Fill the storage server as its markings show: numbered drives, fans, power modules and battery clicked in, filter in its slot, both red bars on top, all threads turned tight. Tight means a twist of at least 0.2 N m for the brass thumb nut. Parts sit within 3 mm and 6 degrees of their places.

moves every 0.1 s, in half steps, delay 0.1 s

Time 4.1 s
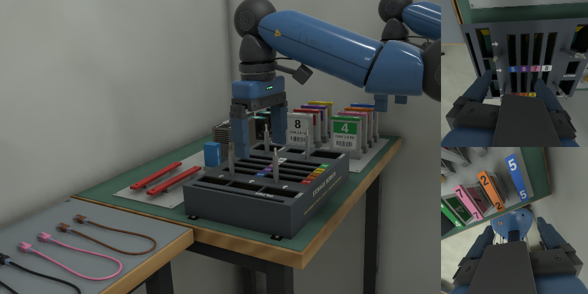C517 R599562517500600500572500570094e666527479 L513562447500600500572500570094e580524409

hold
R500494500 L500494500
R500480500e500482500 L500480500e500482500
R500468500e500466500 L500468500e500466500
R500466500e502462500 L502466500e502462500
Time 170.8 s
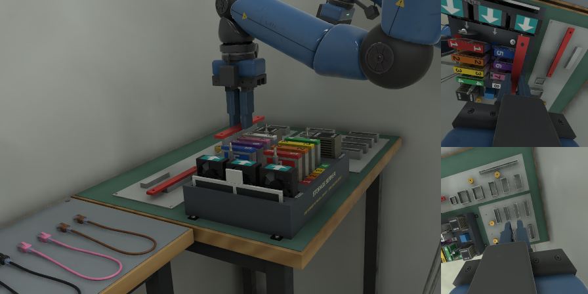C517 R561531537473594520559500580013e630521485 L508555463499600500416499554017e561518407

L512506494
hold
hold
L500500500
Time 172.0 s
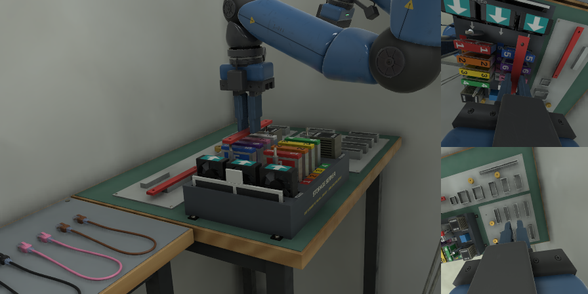C517 R561531537473594520559500580013e630521485 L509557462500600500416500554017e562519406

L502500500
L502500502
L502502502
L500502502
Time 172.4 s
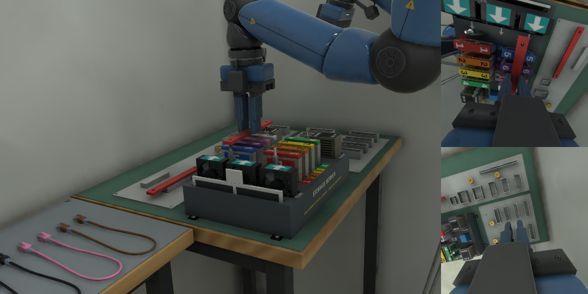C517 R561531537473594520559500580013e630521485 L509557462500600500416500554017e562519406

L498502500
hold
L500500498
L500502498
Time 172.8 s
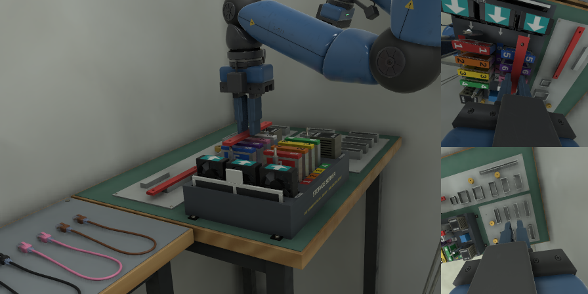C517 R561531537473594520559500580013e630521485 L509558462500600500416500554017e562519406

L502506500
L502508500
L500508500
L500506500
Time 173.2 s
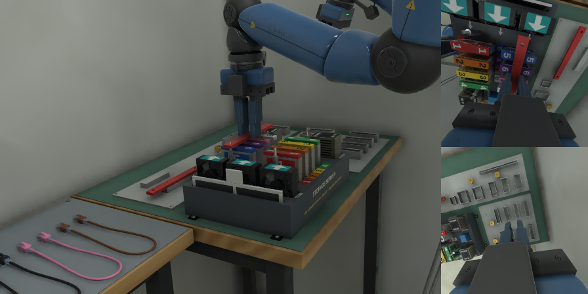C517 R561531537473594520559500580013e630521485 L509559462500600500416500554017e562519406

L500508500
L500508500
L502508500
hold
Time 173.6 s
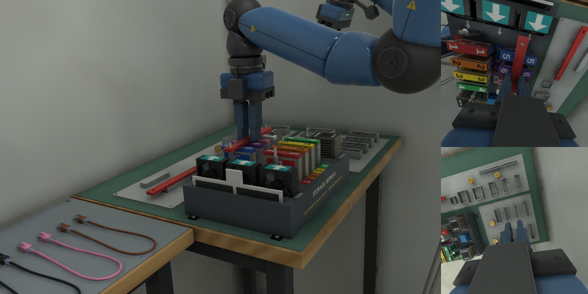C517 R561531537473594520559500580013e630521485 L509561463500600500416500554017e563519406

hold
L500500500500500500500
hold
hold
hold
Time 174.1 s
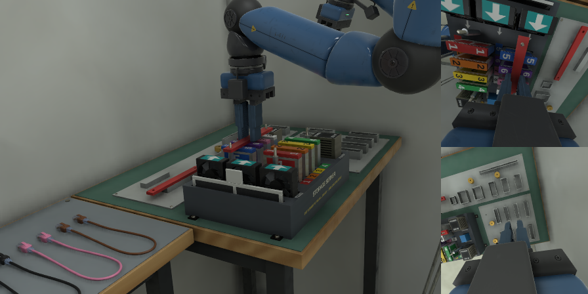C517 R561531537473594520559500580013e630521485 L509561463499600500416499554017e563519405

L500500500500500500510
L500500500500500500508
hold
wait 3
L500498500
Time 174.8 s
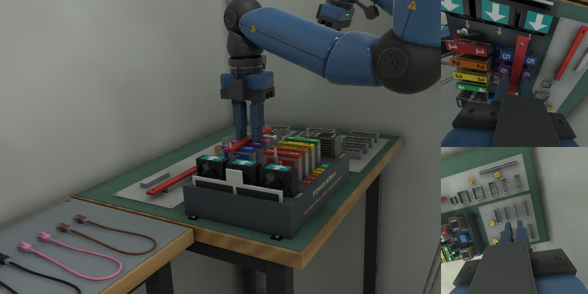C517 R561531537473594520559500580013e630521485 L509561463499600500416499554025e563519406

L500490500
L496482500500500498507
L472480508
L442482516
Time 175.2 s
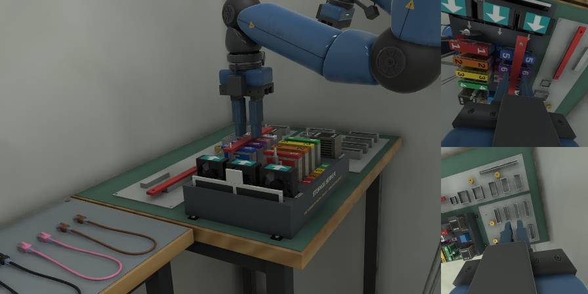C517 R561531537473594520559500580013e630521485 L506558463500600500416500554025e560518407

L420496522
L408512526
L406524528
L408532526
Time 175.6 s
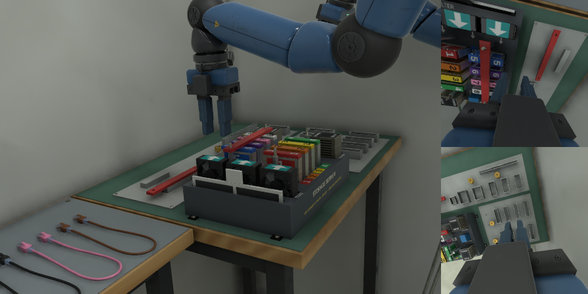C517 R561531537473594520559500580013e630521485 L487560469501600500416501554032e547511417

L414544524
L422556522
L440566518500502502500
L460570512
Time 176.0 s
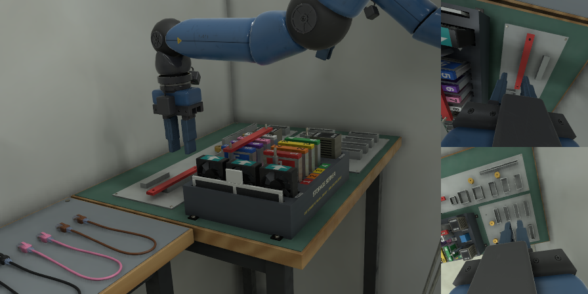C517 R561531537473594520559500580013e630521485 L470572473501600500416501555032e532500425

L482558506
L494538502
L500518500
hold
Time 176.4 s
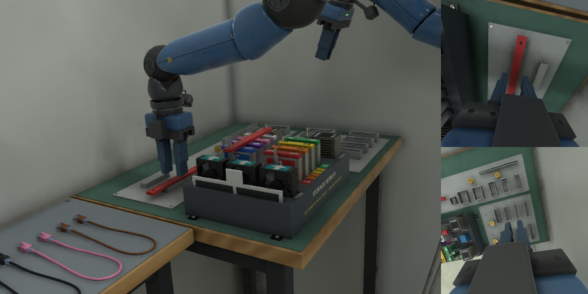C517 R561531537473594520559500580013e630521485 L468581474501600500416501555032e527495428

hold
hold
L502508500500498500500
L502514498
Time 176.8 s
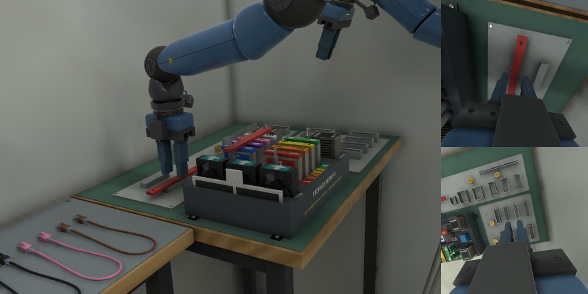C517 R561531537473594520559500580013e630521485 L468582474500600500416500555032e527495428

L500516498
L500516498
hold
hold
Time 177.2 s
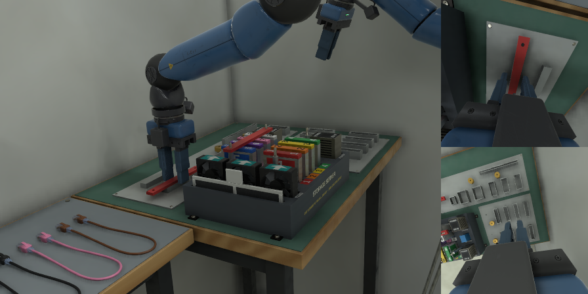C517 R561531537473594520559500580013e630521485 L468585474500600500416500554032e526493429

L500500500500500500468
hold
hold
hold
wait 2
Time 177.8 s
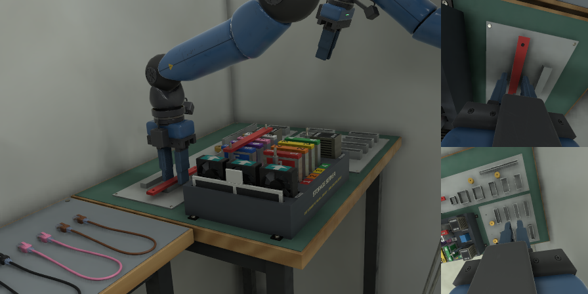C517 R561531537473594520559500580013e630521485 L468585474500600500416500554032e526493429

hold
hold
L502496500
L500486500
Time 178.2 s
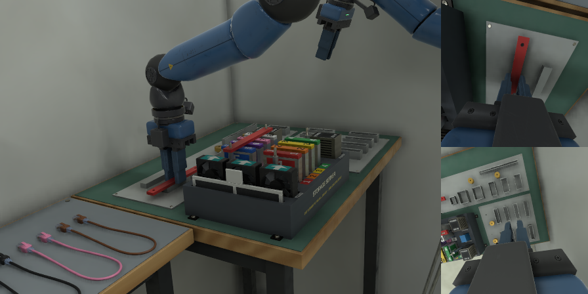C517 R561531537473594520559500580013e630521485 L468585474500600500416500554017e526493429

L500470500
L506442498
L514422494
L530412488
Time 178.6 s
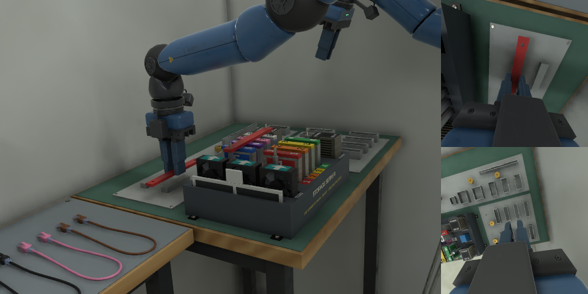C517 R561531537473594520559500580013e630521485 L469575474500600500416500554017e532500425

L548410482500500500500
L568424474
L584444466500500500500
L594464462
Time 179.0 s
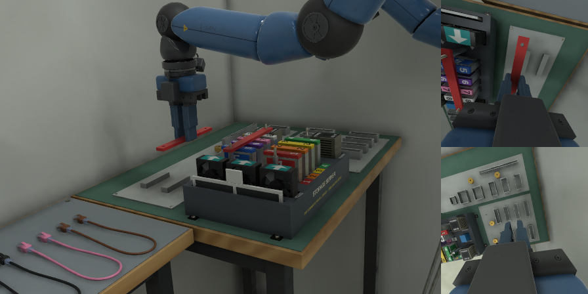C517 R561531537473594520559500580013e630521485 L481558469499600501416499554017e545510417

L598480462
L602492460500500500500
L602500460
L602504460502498500500
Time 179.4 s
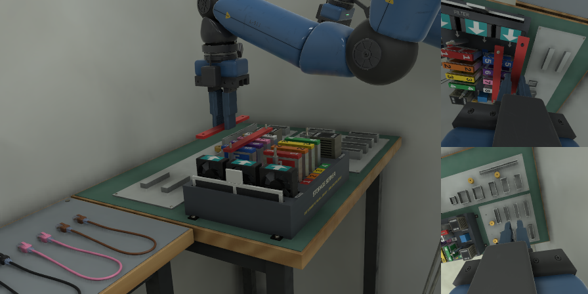C517 R561531537473594520559500580013e630521485 L502554460498600501416498554017e561519405

L600504460502498500500
L592502462502500500500
L578502468
L552506480
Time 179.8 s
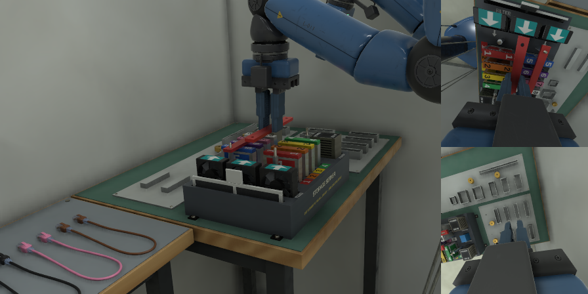C517 R561531537473594520559500580013e630521485 L523554452497600503416496554017e576522392

L526510492498500498500
L508508498
hold
L500500500
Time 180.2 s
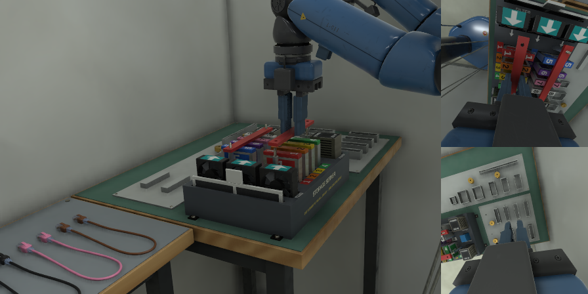C517 R561531537473594520559500580013e630521485 L528556450498600502416497554017e578522390

hold
hold
hold
L500500500498500500500
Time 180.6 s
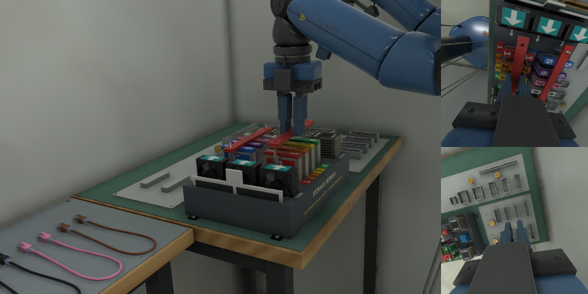C517 R561531537473594520559500580013e630521485 L529556450498600502416497554017e578522390

L498502498496502498500
L498502498496502496500
L500502498
L500504498
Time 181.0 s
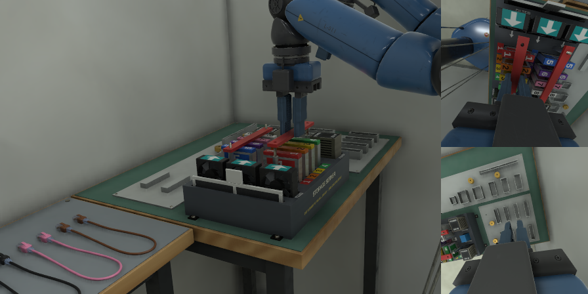C517 R561531537473594520559500580013e630521485 L528556450500600500416500555017e577522391

hold
hold
L502502500
hold
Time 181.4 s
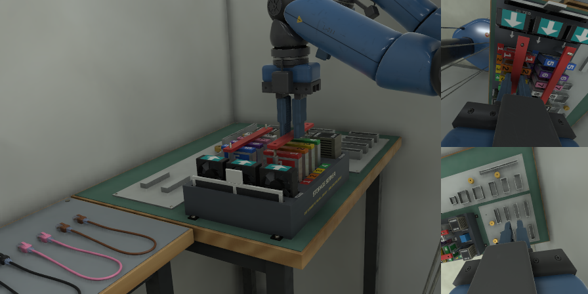C517 R561531537473594520559500580013e630521485 L528557449500600500416500555017e577522391

L502502502
L500500502
L498500500
L498502500
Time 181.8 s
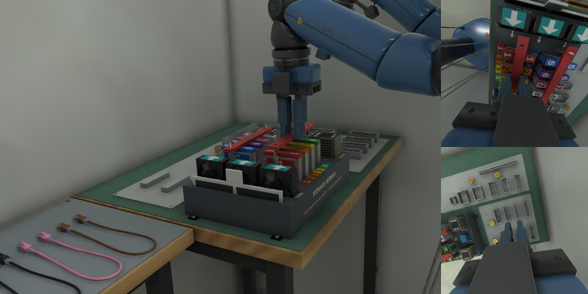C517 R561531537473594520559500580013e630521485 L528557450500600500416500555017e577522391

L500502498
L500502498
L500504500
L502506502
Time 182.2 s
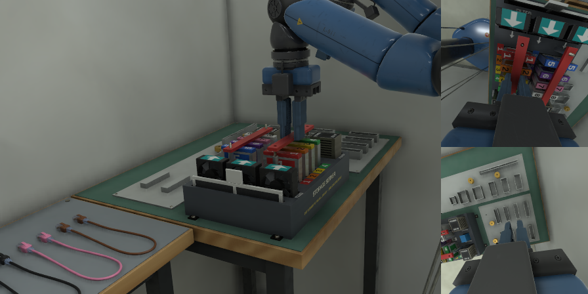C517 R561531537473594520559500580013e630521485 L528558449500600500416500555017e577522391

L502508500
L500508500
L500508500
L500508500
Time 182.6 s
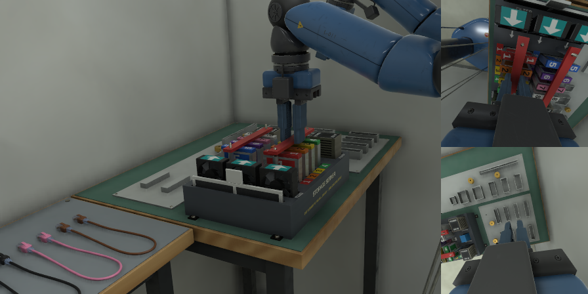C517 R561531537473594520559500580013e630521485 L528560450500600500416500555017e577522390

L500508500
L500506500
hold
hold
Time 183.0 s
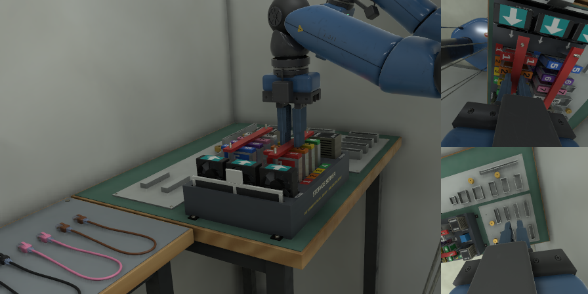C517 R561531537473594520559500580013e630521485 L528561450500600500416500555017e578522390

L500500500
hold
hold
hold
L500500500500500500510
L500500500500500500508
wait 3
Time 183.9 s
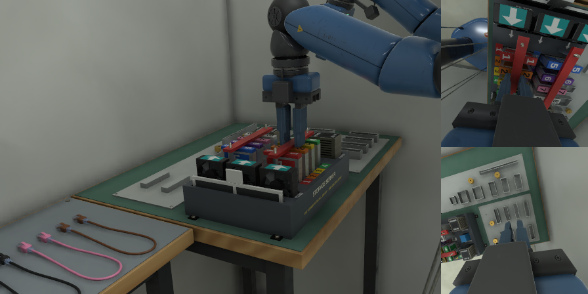C517 R561531537473594520559500580013e630521485 L528561450500600500416500555025e578522390

hold
R500500498500498498500 L500496498
R496500494502488496500 L500484498
R490504486504474492525 L498470492502502504500
R484512474506454484500 L488454472506506510500
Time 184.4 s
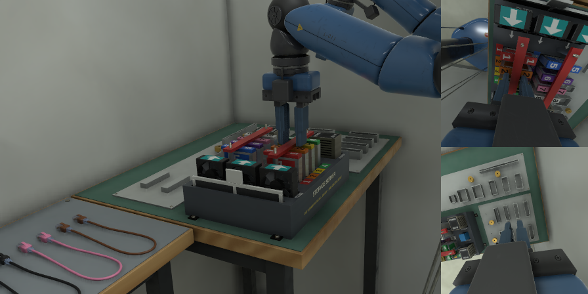C517 R560531536473594520554498584013e629521485 L528559449500600500416500555025e578522390

R478520464510438480500 L478446448508510516500
R474524458510428480500 L468450428506516520500
R474526456510424480500 L462458414500520520500
R474528458510422482500 L458466406492520516500
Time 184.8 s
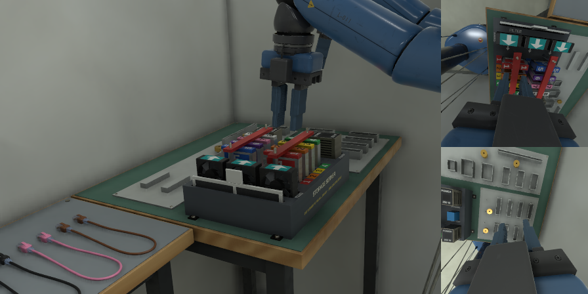C517 R555536528479597515507486599038e626521485 L523548437488599506423487562025e585522383

R474532458506420482500 L456472404488520514500
R474538458504422480500 L454476404486520510500
R472546460500422480500 L454478402484520508500
R472562460496422478500 L454480402484520508500
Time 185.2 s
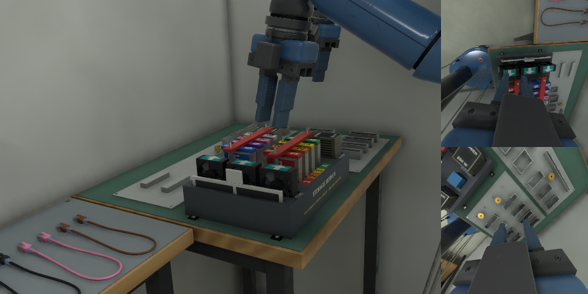C517 R550544518487599509448485584038e623521485 L513542416479598501435486574025e589521384

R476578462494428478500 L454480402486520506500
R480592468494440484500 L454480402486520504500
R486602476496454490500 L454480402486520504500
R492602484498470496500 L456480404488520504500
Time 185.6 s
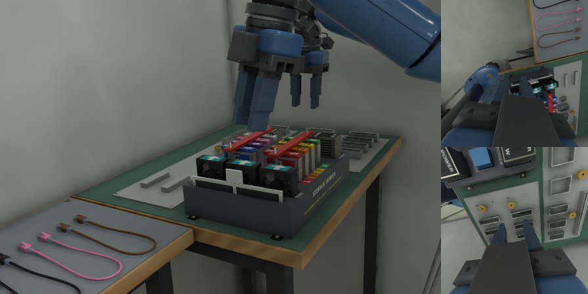C517 R545563511499600501413499549038e619520485 L503537394475597495448491585025e585522388

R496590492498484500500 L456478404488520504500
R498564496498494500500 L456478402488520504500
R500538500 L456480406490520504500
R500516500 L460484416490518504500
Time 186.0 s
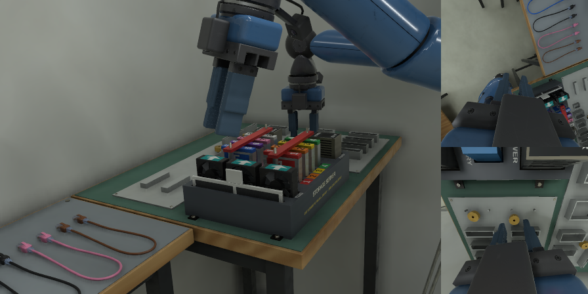C517 R544580509501600500408501538038e619520485 L494533373471595492462496592025e575522388

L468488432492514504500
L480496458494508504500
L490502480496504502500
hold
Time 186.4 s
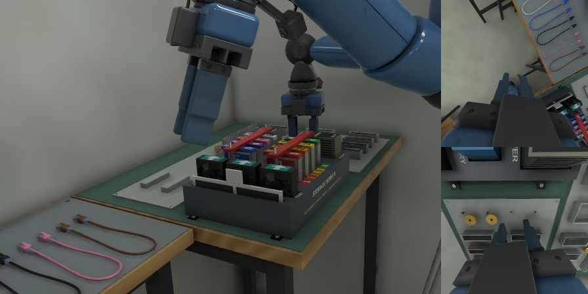C517 R544581509500600500408501538038e620520485 L488531361468594490470500595025e570521386

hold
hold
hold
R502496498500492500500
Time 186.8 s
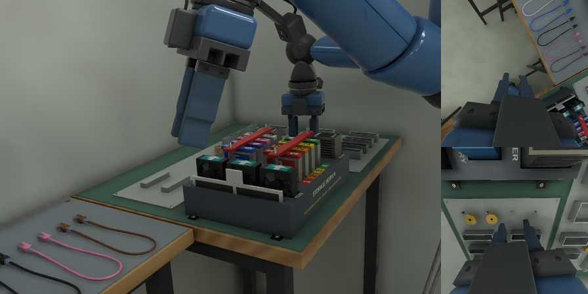C517 R544581509500600500408500539038e620520485 L488531361467594490471500596025e570521386

R506492494500482500500
R510494488500466500500
R514496484500452500500
R518498482500442500500
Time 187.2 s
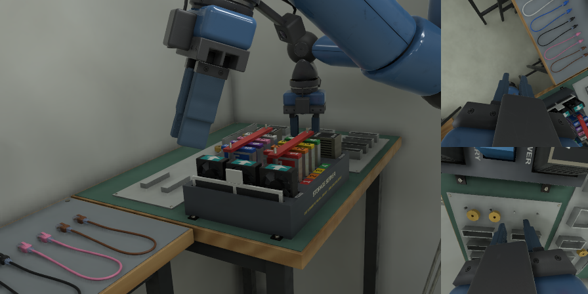C517 R545580507500600500402500520038e622521484 L488531361468594490471500596025e570521386

R520498480500434502500
R522500478500432500500
R520500478500432500500
R518502480500438500500
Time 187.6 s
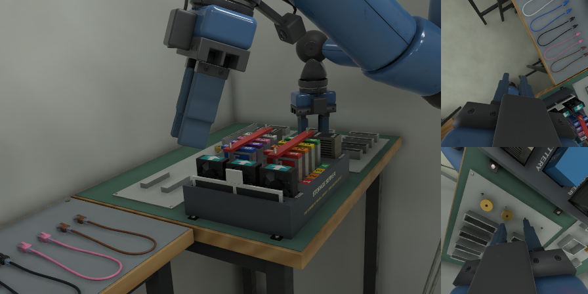C517 R550580503500600500404500471038e628521482 L488531361468594490471500596025e570521386

R514502484500448500500
R510506490500466500500
R504508494500482500500
R502506498500492500500
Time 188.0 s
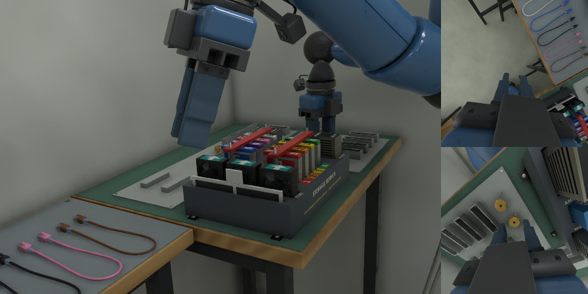C517 R552581500500600500419500441038e630522481 L488531361468594490471500596025e570521386

hold
hold
hold
R500510498
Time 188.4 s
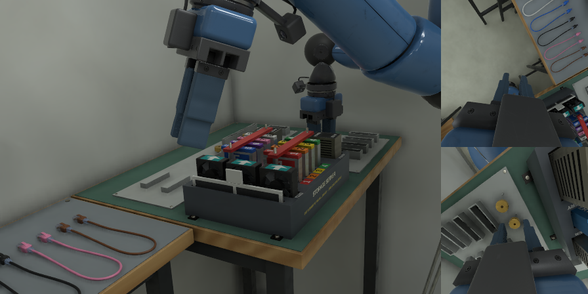C517 R553582500500600500421500439038e630522481 L488531361468594490471500596025e570521386

R502520498500502500500
R502524500
R500522500
R500514500
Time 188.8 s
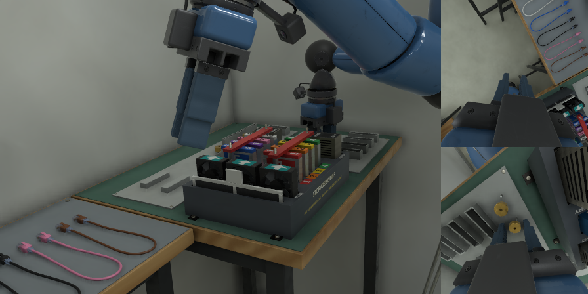C517 R553586499500600500420500440038e630522481 L488531361468594490471500596025e570521386

R500504500
hold
R500498500500500500481
hold
hold
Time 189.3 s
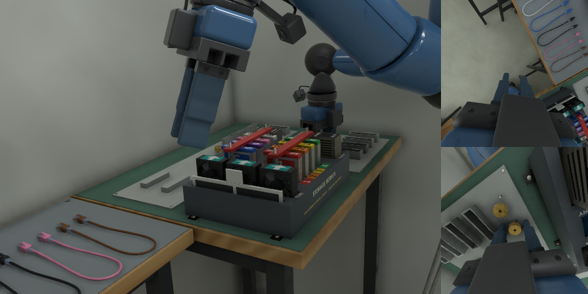C517 R553587499500600500420500440031e630522481 L488531361468594490471500596025e570521386

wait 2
R500500500
R500498500
R500488500
R498472500
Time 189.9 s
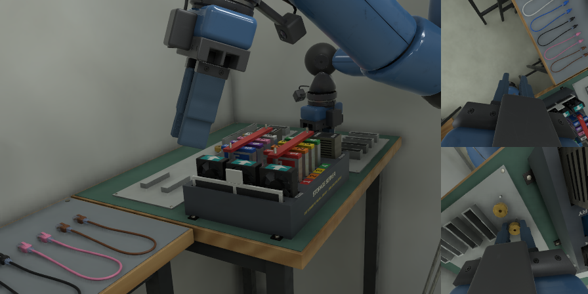C517 R553586499500600500420500440025e630522481 L488531361468594490471500596025e570521386

R494446494500498500500
R488424486500494500500
R476416474498488500500
R460418462498482500500
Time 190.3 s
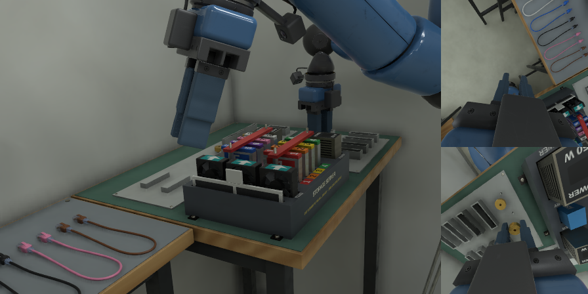C517 R550571496499600500423499436025e628521481 L488531361467594490471500596025e570521386

R446432450500476498500
R438448440500474498500
R432462434500470500500
R428474432500468500500
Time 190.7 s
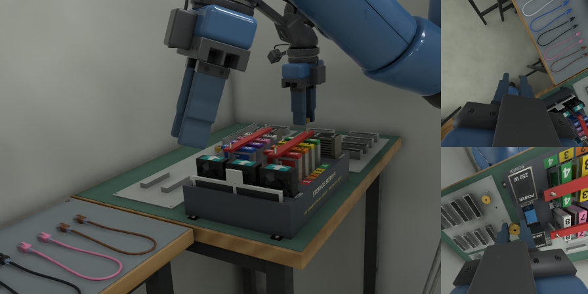C517 R536559484500600500438500422025e614519480 L488531361468594489471501596025e570521386

R426482430498468500500
R426486428498468502500
R426488428500468502500
R426488430500466502500
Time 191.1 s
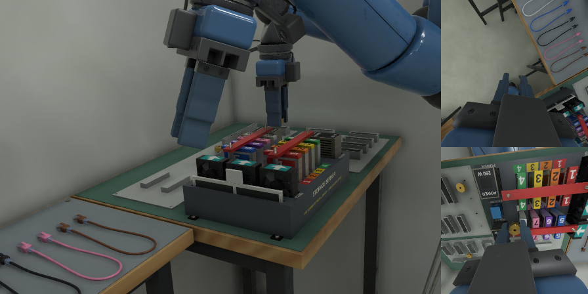C517 R520556468500600500459501409025e598513475 L488531361467594489471501596025e570521386

R426490430498466502500
R428490430498468500500
R434492434500470500500
R442496444500474502500
